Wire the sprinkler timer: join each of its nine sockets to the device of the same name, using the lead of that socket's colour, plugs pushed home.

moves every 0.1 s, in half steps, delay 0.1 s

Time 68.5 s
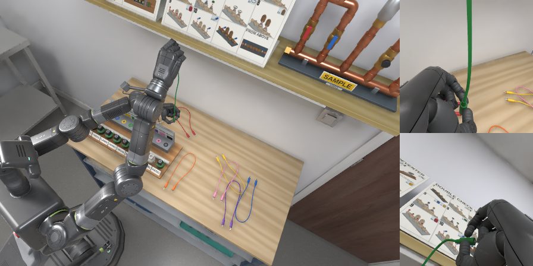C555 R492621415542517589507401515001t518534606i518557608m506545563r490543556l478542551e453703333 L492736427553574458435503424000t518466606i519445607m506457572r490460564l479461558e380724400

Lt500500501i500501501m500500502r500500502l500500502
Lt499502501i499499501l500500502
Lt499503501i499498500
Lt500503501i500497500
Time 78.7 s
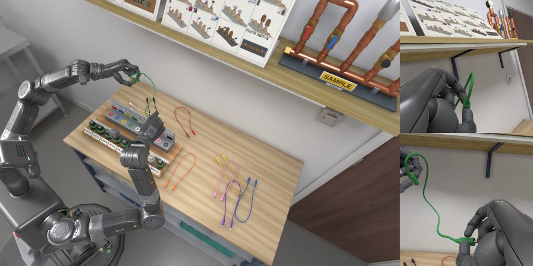C555 R466695396482565574564451558001t518535607i519557608m506545563r490543556l478542551e475745314 L453668428584553486446576464002t517466607i519444609m507455562r490458556l478458551e334706432

R435584515479498526500i502489494 L489400468525500475500
R435584515479500526500i502489493 L489402468525498475500
R437582514480502523500t501513492i503488493 L487404466525498475500
R435582515480502521500t500512493i502489493 L487402466525496475500e513468468
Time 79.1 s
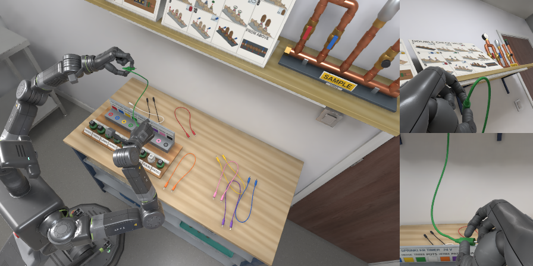C555 R452713399469570565572472564001t518535607i518557608m506545563r490543556l478542551e474752316 L451648422591540495460589480002t517466607i519444609m507455562r490458556l478458551e337700428

R437582514480502521500t500511493i502490494 L487404468523496475500e515466463
R441576513480502521500t500507496i502494496 L487408468522496476500
R449566513483504518500i501494497 L489422474518494479500
R461546511487502513500t500506497 L492440482513496483500t503489494i503514490r500499500
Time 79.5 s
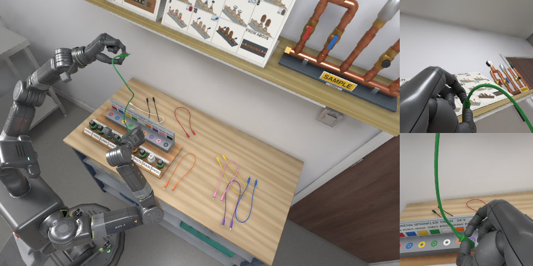C555 R440730402459572556576493565001t518535606i519557609m506545563r490543556l478542551e472759321 L450628416597524503476597494002t517466607i519444609m507455562r490458556l478458551e340694421

R472532505490502508500 L494460487509498489500
R485514501 L494478494504498492500
R494504500498500501500
hold
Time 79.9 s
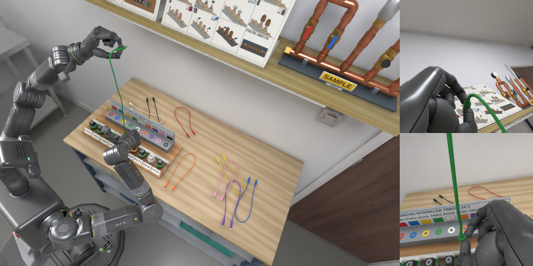C555 R435736403457573553577500564000t517535606i519556608m506545563r490543556l478542551e470761323 L449621413598517506483599499002t519467607i519444608m507455562r490457556l478458551e342691416

Rt501505498i501495497
Rt501504499i501496498
Rt500499503i500499502m500499512r500497510l501497509
Rt500502502
